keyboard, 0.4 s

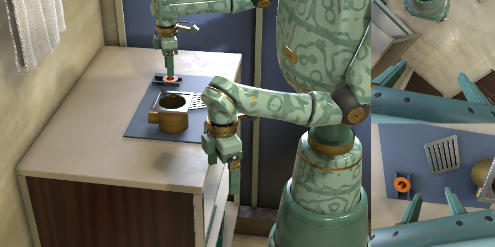R -89 932 1752, 0 100 0, 15 0 -99, 49. L 50 884 1133, 0 100 0, 36 0 -93, 110. Base. Camera 1048, -2 55 84, 100 4 0

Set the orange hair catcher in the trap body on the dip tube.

R> a4 f31 w75
